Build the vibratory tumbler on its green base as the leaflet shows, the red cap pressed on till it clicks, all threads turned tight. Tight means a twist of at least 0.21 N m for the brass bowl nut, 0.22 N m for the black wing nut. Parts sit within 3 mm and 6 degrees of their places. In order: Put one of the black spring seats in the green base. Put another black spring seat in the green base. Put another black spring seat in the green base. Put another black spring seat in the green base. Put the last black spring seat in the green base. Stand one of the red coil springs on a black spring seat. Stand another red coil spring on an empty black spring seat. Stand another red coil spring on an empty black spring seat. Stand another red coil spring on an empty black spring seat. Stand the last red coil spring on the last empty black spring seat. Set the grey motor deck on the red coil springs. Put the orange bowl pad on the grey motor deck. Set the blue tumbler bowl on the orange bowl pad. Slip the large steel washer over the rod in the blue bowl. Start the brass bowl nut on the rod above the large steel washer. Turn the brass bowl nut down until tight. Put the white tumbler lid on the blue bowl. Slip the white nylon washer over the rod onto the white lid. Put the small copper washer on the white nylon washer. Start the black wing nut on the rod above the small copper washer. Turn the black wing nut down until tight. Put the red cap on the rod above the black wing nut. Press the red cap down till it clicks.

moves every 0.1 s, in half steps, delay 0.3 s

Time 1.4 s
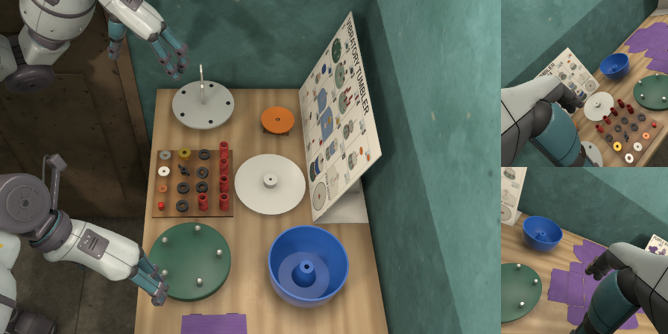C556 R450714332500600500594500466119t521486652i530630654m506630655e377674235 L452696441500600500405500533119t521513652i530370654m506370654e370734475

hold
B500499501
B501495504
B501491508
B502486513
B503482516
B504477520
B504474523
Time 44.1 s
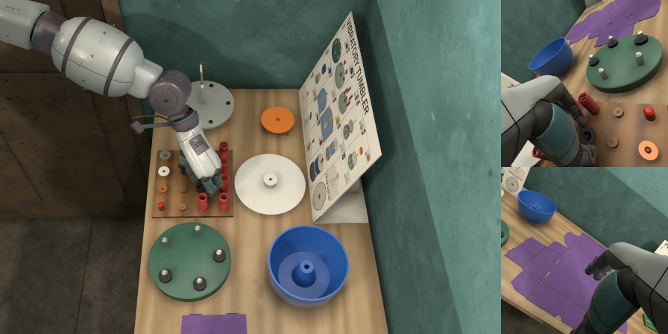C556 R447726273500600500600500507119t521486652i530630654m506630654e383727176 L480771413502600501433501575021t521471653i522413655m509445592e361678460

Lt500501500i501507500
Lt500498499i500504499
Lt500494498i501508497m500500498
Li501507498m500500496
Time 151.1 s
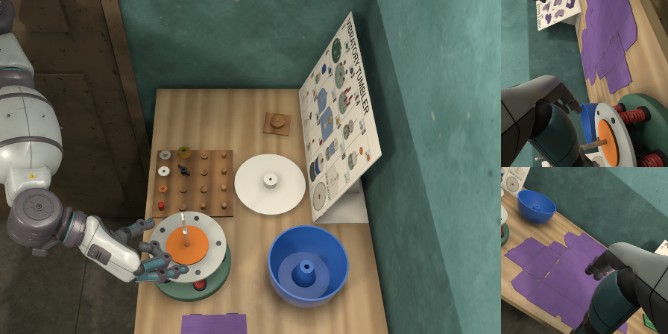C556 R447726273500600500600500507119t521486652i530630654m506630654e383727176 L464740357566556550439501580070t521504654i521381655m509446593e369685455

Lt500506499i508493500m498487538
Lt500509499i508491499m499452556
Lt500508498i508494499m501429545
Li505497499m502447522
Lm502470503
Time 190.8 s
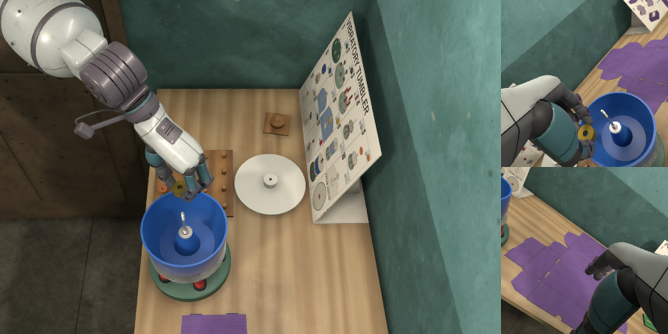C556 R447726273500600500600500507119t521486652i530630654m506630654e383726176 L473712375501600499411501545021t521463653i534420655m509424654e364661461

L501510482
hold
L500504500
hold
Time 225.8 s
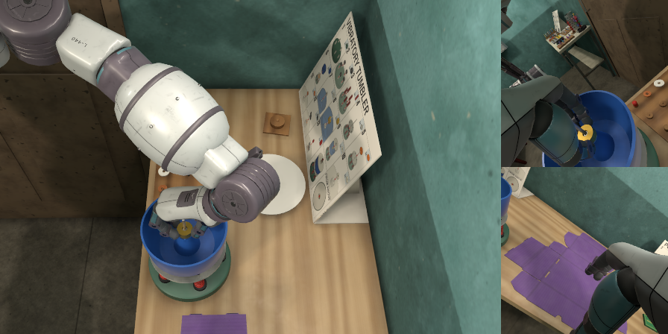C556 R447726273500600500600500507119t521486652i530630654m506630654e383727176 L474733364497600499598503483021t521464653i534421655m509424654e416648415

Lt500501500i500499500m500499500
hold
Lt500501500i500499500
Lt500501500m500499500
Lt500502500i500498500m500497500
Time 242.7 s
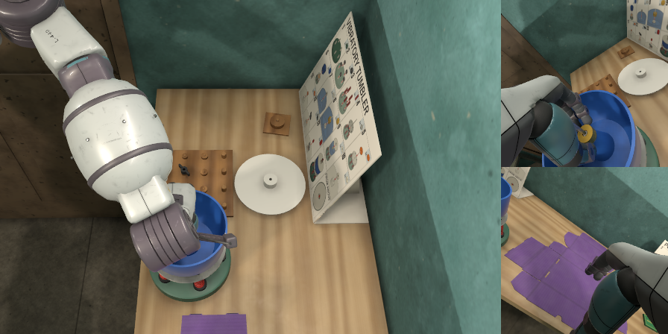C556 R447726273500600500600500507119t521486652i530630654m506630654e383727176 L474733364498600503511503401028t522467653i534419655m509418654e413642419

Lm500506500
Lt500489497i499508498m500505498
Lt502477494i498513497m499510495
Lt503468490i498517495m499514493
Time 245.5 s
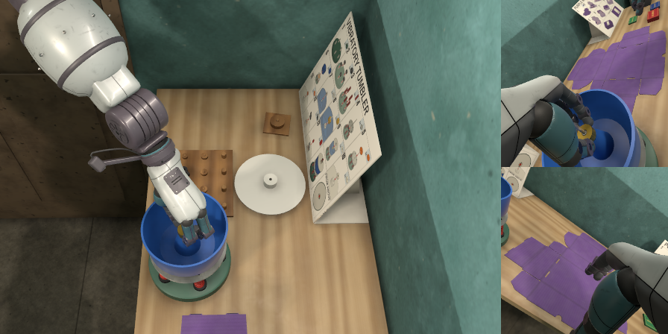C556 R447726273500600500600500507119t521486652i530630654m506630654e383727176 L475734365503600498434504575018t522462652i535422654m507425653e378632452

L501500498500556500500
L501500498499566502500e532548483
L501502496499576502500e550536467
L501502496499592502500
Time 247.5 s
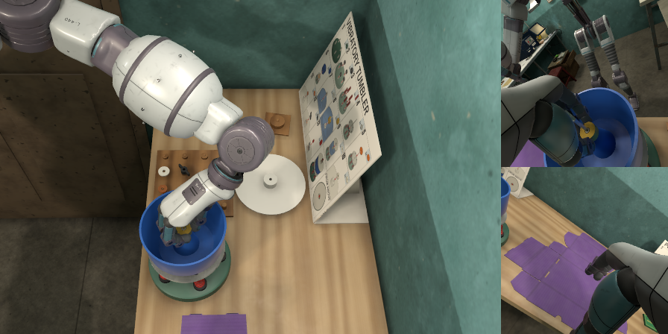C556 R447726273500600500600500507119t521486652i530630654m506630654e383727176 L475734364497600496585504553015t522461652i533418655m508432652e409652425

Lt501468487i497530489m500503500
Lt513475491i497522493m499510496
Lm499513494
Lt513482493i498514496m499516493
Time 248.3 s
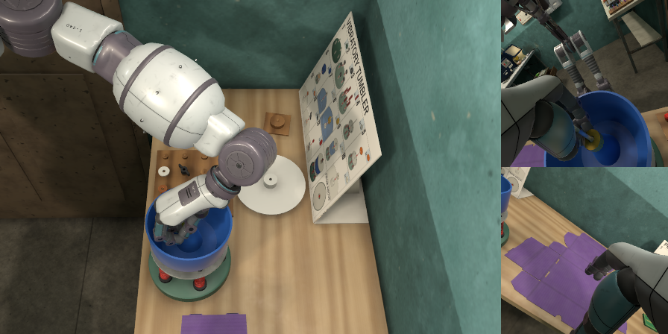C556 R447726272500600500600500507119t521486652i530630654m506630654e384727176 L474733363498600496594504535000t515441646i532435652m510429654e411651423

L507508511502532499500e515490477
L507508511502528499500t508483492
Li498514494m503517491
Lt507483492
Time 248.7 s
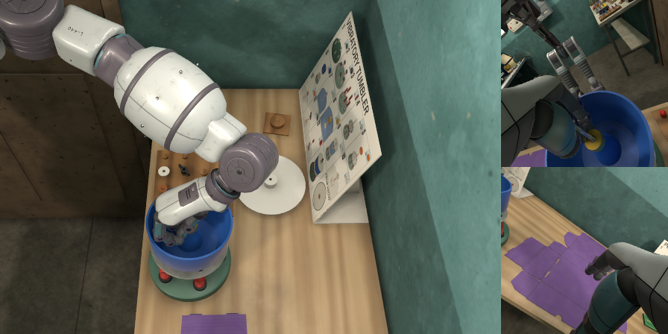C556 R447725272500600500600500507119t521486652i530630654m506630654e383727176 L474733363497600496598504520000t517438646i532436652m505432654e413650420

hold
hold
L506508508
L503508505502500499500
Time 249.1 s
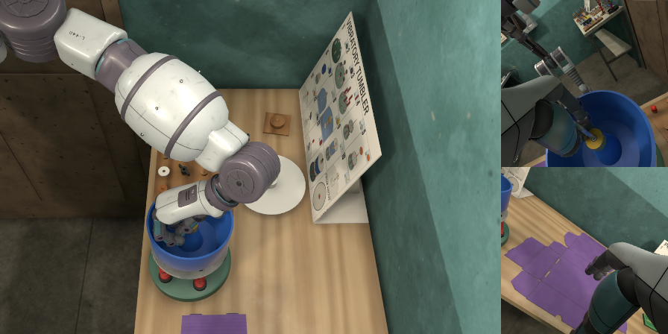C556 R447725272500600500600500507119t521486652i530630654m506630654e383727176 L473733363496600497599504511000t520436646i534436653m504437653e414650419

L501508502t506484491
L501506502m503513493
L500506500
L500504500i496515494
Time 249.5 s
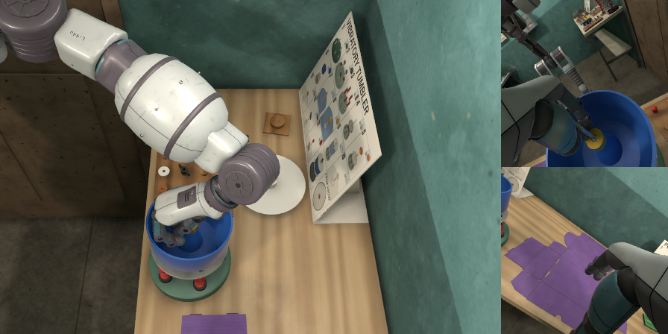C556 R447726273500600500600500507119t521486652i530630654m506630654e384727176 L473733362496600497599504511000t520436646i534436653m504438652e414650419

L500502500
L500502500
L498502499t505484492
L499500498
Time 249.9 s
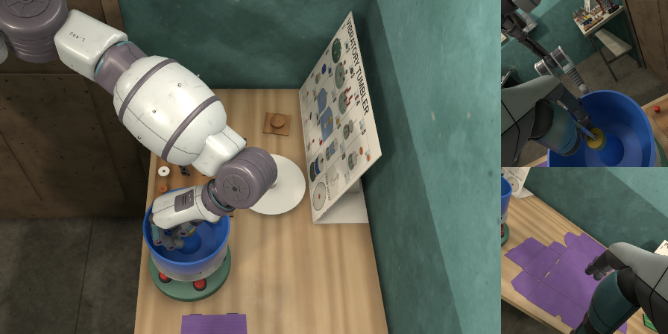C556 R447726273500600500600500507119t521486652i530630654m506630654e384727176 L472734361496600497599504511000t521435646i534435654m504441651e414650419

L499500498
L497500495t505483491i495516493
L495500494
L495500494t505486492i496514493m503509495
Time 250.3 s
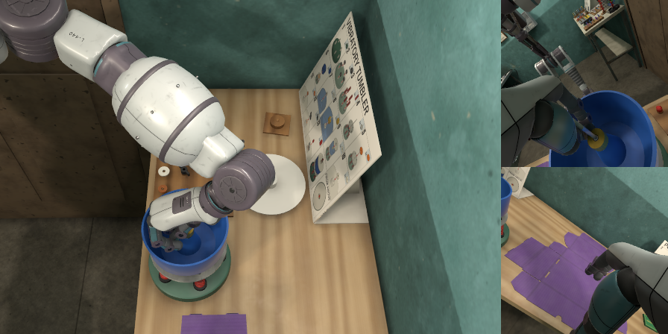C556 R447725273500600500600500507119t521486652i530630654m506630654e384727176 L471734360497600497599504511000t520435647i534436654m504441651e414650419

Lt504492496i499511496m503506497
L498500499t502499498i500507497m503503498
Lt500505501i500504500m502501500
Lt498512503i500500501m501498502
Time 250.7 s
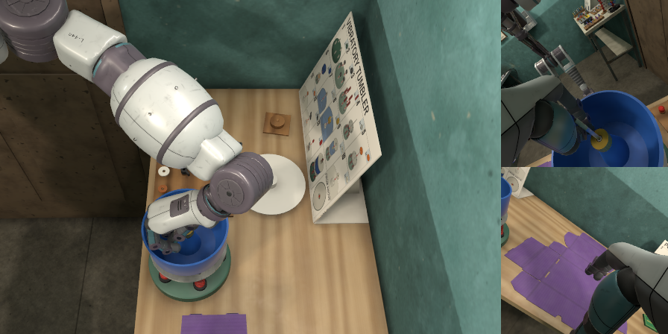C556 R447726273500600500600500507119t521486652i530630654m506630654e384727176 L470734359497600498599503511000t521436647i533435654m506440652e414650419

Lt497515504i501498502m501496503
Li501497501m500495502
L500494500t496513503i501498501m500494502
L500482500
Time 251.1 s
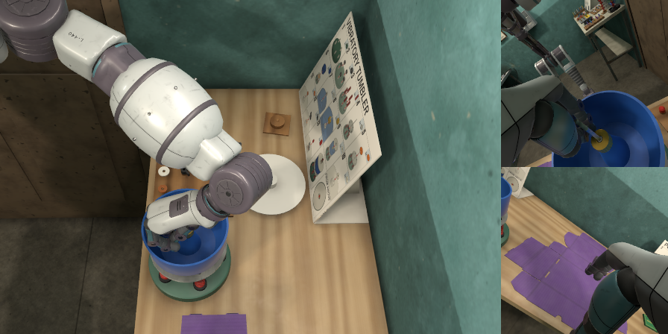C556 R447726273500600500600500507119t521486652i530630654m506630654e384727176 L470734359497600498599503511000t523440647i536435655m507441653e414650419

L500476500i499501500e498482501
L500478500t501489496i497508496m499506497
L500484500t500507502i499502500m501500501
Lt500507502m501499501
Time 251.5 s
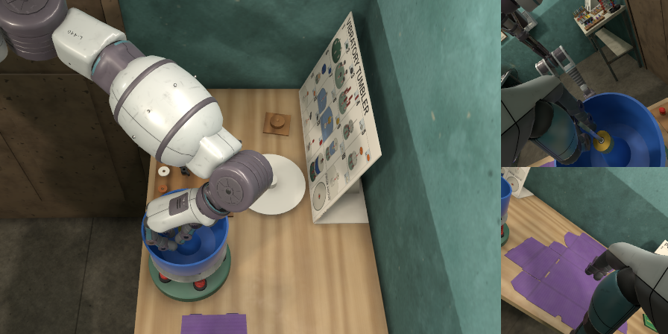C556 R447726273500600500600500507119t521486652i530630654m506630654e383727176 L470731359497600498599503511000t519452650i536433656m507435655e413649420

Lt500508503
L500500500i499500500
Lt501500501
Lt501499501i499501499
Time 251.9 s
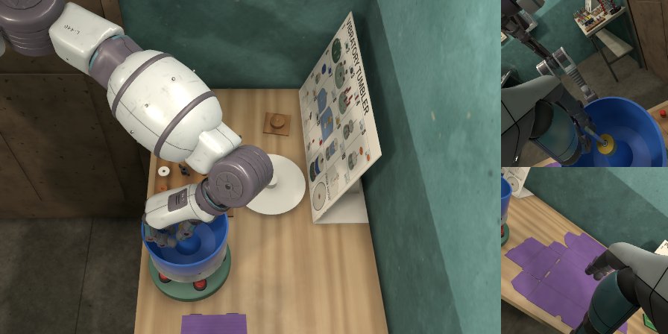C556 R447726273500600500600500507119t521486652i530630654m506630654e383727176 L470729359497600498599503511001t519457651i535434656m508435655e413647420

Li500493500m501493500
Lt501503501i500490500m501490500
Lt501506500i500484501m501488499
Lt501509501i499488500m500488500
Lt501510500i500489499m500489500
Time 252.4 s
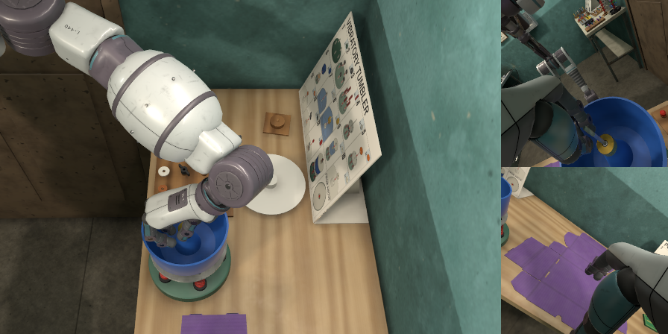C556 R447726273500600500600500507119t521486652i530630654m506630654e383727176 L470728359497600498599503511004t520456653i534432655m508432655e413647420

Lt501510500i500492499m500490500
hold
hold
hold
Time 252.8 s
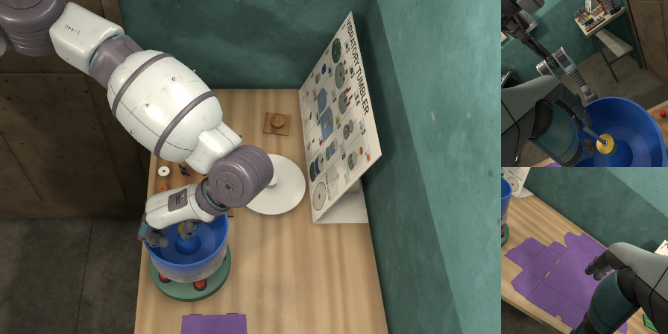C556 R447726273500600500600500507119t521486652i530630654m506630654e383727176 L470729359497600498599503511029t521466653i534417655m509417655e413647420

hold
L501500502
L506500508
L512500514
L517500520
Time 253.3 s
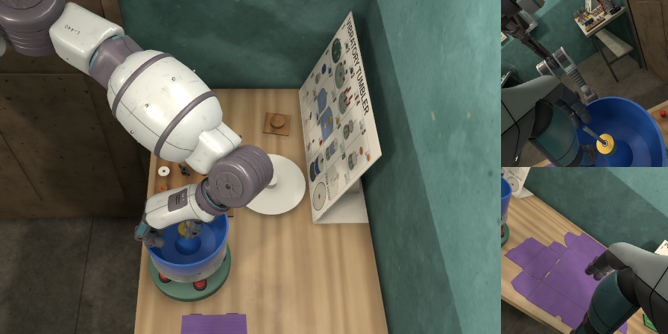C556 R447726273500600500600500507119t521486652i530630654m506630654e383727176 L470729359497600498599503511038t522471653i534413655m509413654e413647420

L517500520502500501500
L514500517
L509500511502496499500
L505500506501470498500e488498517
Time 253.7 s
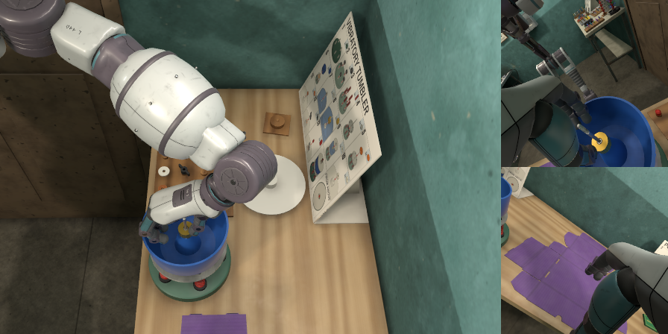C556 R447726273500600500600500507119t521486652i530630654m506630654e383727176 L473729362497600498599504511038t522471653i534413655m509413654e413648419

L501500504500440500500
L500500506500412500500e457504560
L499500504498392499500
L499498504499382498500e417498594
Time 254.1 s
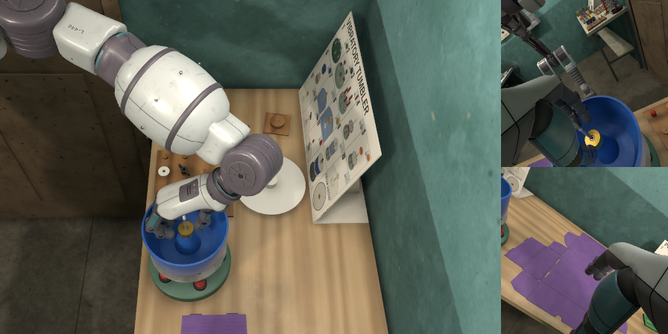C556 R447726272500600500600500507119t521486652i530630654m506630654e383727176 L475729364497600498597503526038t522471653i534413655m509413654e411649422

L499498504496382499500
L499496502497384497500e404486588
L496502501496390499500e407480578
L498496499495406496500
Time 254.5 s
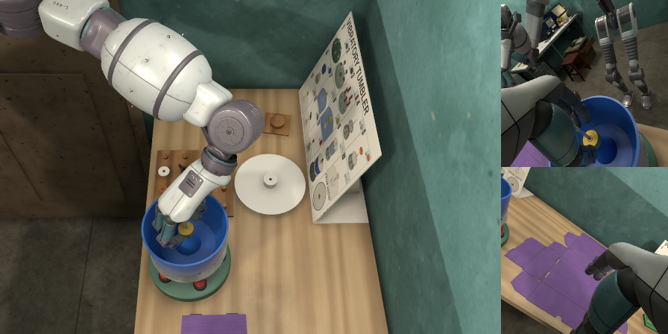C556 R447725273500600500600500507119t521486652i530630654m506630654e383726176 L475729365499600499550502586038t522471653i534413655m509413654e396648440

L498498499495422496500e437470543
L498498499497430497500
L498498499499436498500
L498498499499448498500e480448504
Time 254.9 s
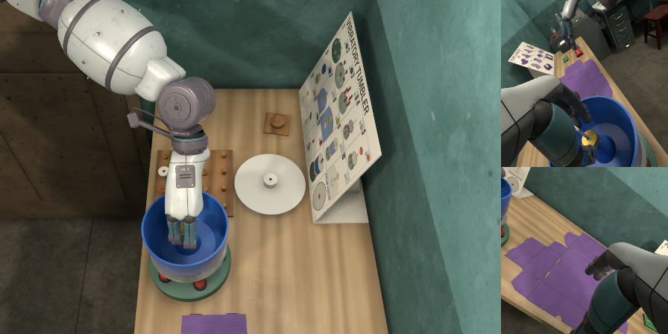C556 R447726273500600500600500507119t521486652i530630654m506630654e384727176 L475729365501600498479502598038t522471653i534413655m509413654e381643452

L498498499499456498500
L498500499501460498500
L498502499500462500500e499460491
L499500498500462500500e496486501
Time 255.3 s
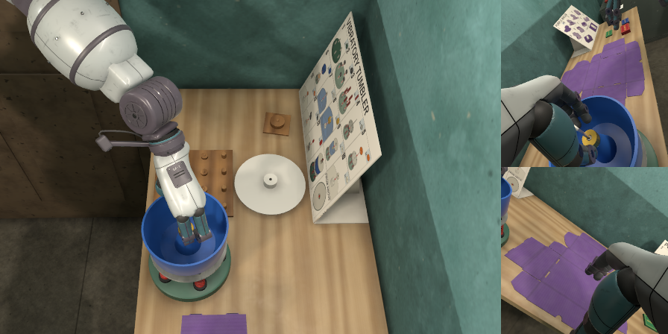C556 R447725273500600500600500507119t521486652i530630654m506630654e383727176 L475729365503600498440503580038t522471653i534413655m509413654e376632453

Re502504501 L498500499501460498500e490520512
L498500499501454498500e486550519
L500498500501448498500e487566521
L500500500501444498500e498568512
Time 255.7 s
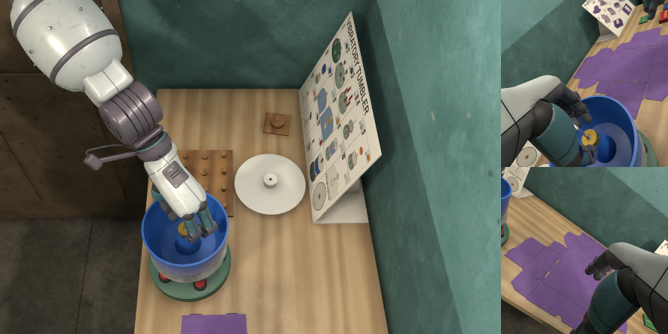C556 R447726273500600500600500507119t521486652i530630654m506630654e384727176 L474729365503600499419503559038t522471653i534413655m509413654e376629453

L498506499500444500500
L503494497501438498500
L501500498502436499500
L499502498502456499500
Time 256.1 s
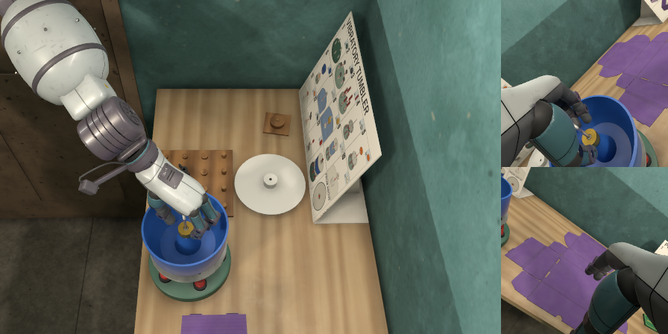C556 R447726273500600500600500507119t521486652i530630654m506630654e383727176 L474729365504600500403504524038t522471653i534413655m509413654e375641455

hold
hold
L499502502502500501500
L500502500
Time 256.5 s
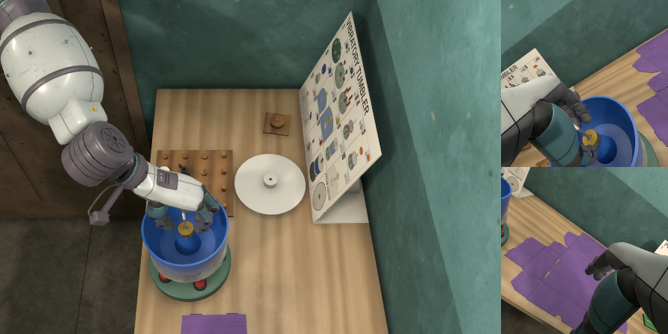C556 R447726272500600500600500507119t521486652i530630654m506630654e383727176 L475728365505600501401505488038t522471653i534413655m509413654e380643452

L501512498e506496495
L501522498
L501524498
L498524499
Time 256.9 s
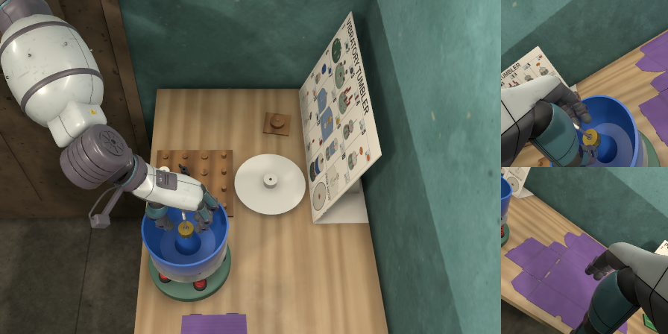C556 R447726273500600500600500507119t521486652i530630654m506630654e383727176 L474729365505600502401505488038t522471653i534413655m509413654e381643452

L500512500
L500504500
hold
hold
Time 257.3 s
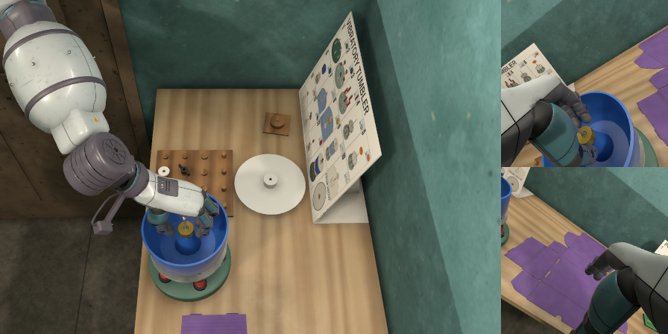C556 R447726273500600500600500507119t521486652i530630654m506630654e383727176 L475734365504600502401505488038t522471653i534413655m509413654e382645451

Lt500497500i500503500m500503500
Lt500494500i500507500m500506500
Lt500490500i500510500m500509500
Lt499489500i500511500m500511500
Lt499495501i500505500m500505500
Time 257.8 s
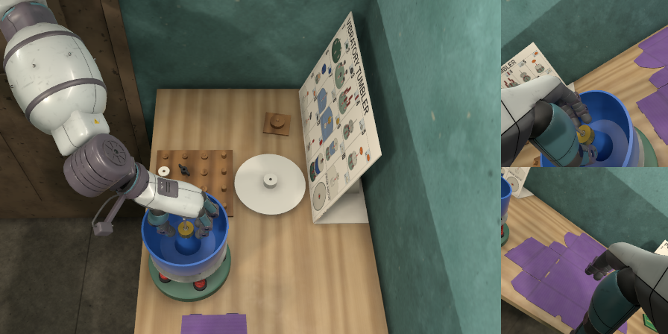C556 R447726273500600500600500507119t521486652i530630654m506630654e383727176 L475734365505600502401505488033t522469653i534416655m509415654e382645451

Lt501491497i499505498m500504498
Lt502476491i497512495m499510494
Lt504464485i497518493m499517492
L500500500500508500500m499517492
